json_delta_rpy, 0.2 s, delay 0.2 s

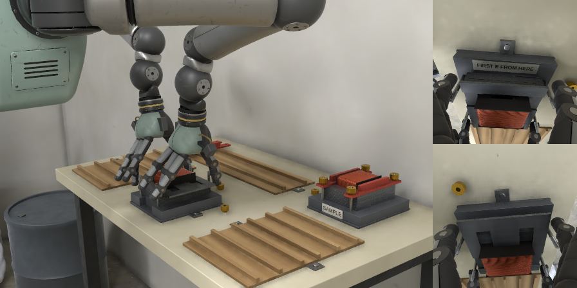R 358 -80 59, -2 13 -99, -100 -1 1, 125, tips 0 -73 146, 23 99 132, 0 70 148, -23 102 129. L 356 45 56, 0 -20 -98, 100 1 0, 126, tips 0 74 145, 23 -101 131, 0 -71 147, -23 -102 130. Base. Camera -221 -1081 470, 53 81 -27, 83 -55 -3

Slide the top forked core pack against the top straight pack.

{"right": {"position": {"x": -0.3, "y": -10.8, "z": 0.4}, "rotation": {"roll": 0.4, "pitch": -0.2, "yaw": 0.0}}, "left": {"position": {"x": 0.0, "y": 3.7, "z": 0.7}, "rotation": {"roll": 1.1, "pitch": 0.0, "yaw": 0.0}, "index": {"index_x": 0.0, "index_y": -1.1, "index_z": -1.2}}}
